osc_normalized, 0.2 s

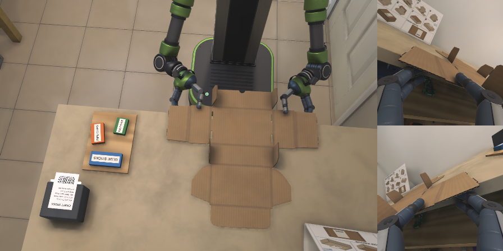R 520 -190 0, 98 22 2, 21 -90 -37, 60, tips 0 -39 145, 12 37 146, -12 38 146. L 509 198 0, 99 -15 2, -15 -92 37, 60, tips 0 39 146, 12 -38 146, -12 -38 146. Base. Camera 1063 -115 1193, -37 -5 -93, -10 99 -2

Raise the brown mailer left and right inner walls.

[-0.001, -0.006, 0.045, -0.214, -0.063, -0.019, 0.03, 0.000, 0.000, 0.000, 0.000, 0.008, 0.004, 0.000, 0.000, 0.000, 0.003, 0.007, 0.039, 0.203, -0.041, 0.023, 0.04, 0.000, 0.000, 0.000, 0.000, 0.000, 0.000, 0.000, 0.000, 0.000, 0.000, 0.000, 0.000]
